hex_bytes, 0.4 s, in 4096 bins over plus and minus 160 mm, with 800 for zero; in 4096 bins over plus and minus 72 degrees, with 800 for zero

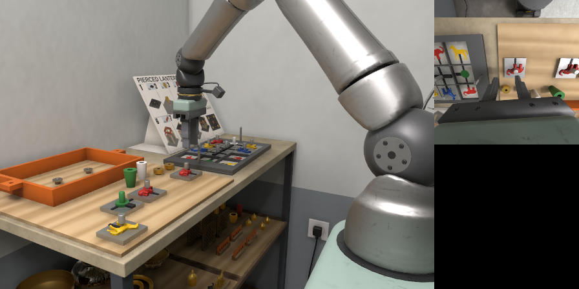R -71 225 949, 0 100 1, -39 0 -92, 36. Base. Camera 328, 0 24 97, 100 -1 0

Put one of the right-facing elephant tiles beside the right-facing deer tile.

80D9098F0800800800AC2800800800
